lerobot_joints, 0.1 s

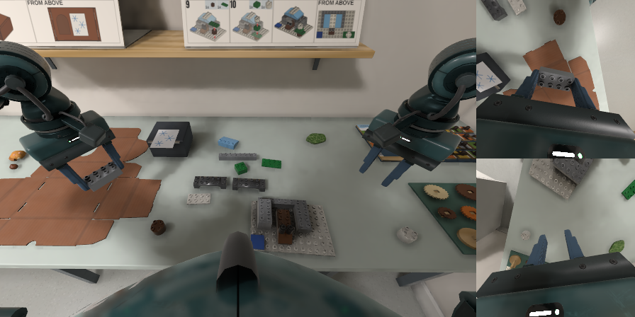R joints 108 71 -97 125 -80 95 -76, 357 -290 157, 1 -1 -100, 78 63 0, 35. L joints 94 71 -83 124 -83 99 -75, 361 291 152, 0 1 -100, -78 62 0, 62. Torso joints 305. Base. Head 0 46. Camera 110 0 454, 70 0 -72, 0 -100 0
{"right_j1.pos": 108.2, "right_j2.pos": 71.4, "right_j3.pos": -97.0, "right_j4.pos": 124.9, "right_j5.pos": -80.1, "right_j6.pos": 95.4, "right_j7.pos": -75.6, "right_grip.pos": 32, "left_j1.pos": 94.4, "left_j2.pos": 71.2, "left_j3.pos": -82.6, "left_j4.pos": 124.1, "left_j5.pos": -82.6, "left_j6.pos": 98.9, "left_j7.pos": -74.8, "left_grip.pos": 57, "t1.pos": 305.0, "forward.pos": 0.0, "left.pos": 0.0, "turn_left.pos": 0.0, "pan.pos": 0.0, "tilt.pos": 45.8}

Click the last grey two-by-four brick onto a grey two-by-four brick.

{"right_j1.pos": 108.2, "right_j2.pos": 71.3, "right_j3.pos": -97.0, "right_j4.pos": 125.0, "right_j5.pos": -80.0, "right_j6.pos": 95.4, "right_j7.pos": -75.5, "right_grip.pos": 32, "left_j1.pos": 94.4, "left_j2.pos": 71.3, "left_j3.pos": -82.6, "left_j4.pos": 124.1, "left_j5.pos": -82.6, "left_j6.pos": 98.9, "left_j7.pos": -74.9, "left_grip.pos": 48, "t1.pos": 305.0, "forward.pos": -3.2, "left.pos": -21.8, "turn_left.pos": 0.0, "pan.pos": -0.1, "tilt.pos": 45.8}
